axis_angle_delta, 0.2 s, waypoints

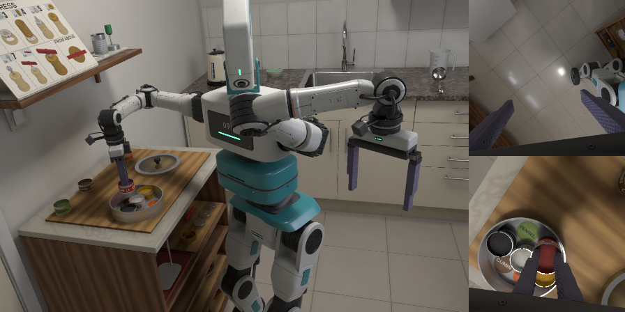R 353 -386 99, 0 0 -100, -52 -86 0, 27. L 138 507 288, 0 0 -100, 0 -100 0, 128. Base. Camera 909 885 811, -59 -68 -44, -72 69 -9

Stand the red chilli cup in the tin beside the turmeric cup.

right position: -0.1 -0.1 -1.5; gripper: 3.1
left position: 0.0 0.0 0.0
base: 0.0 0.0 0.0
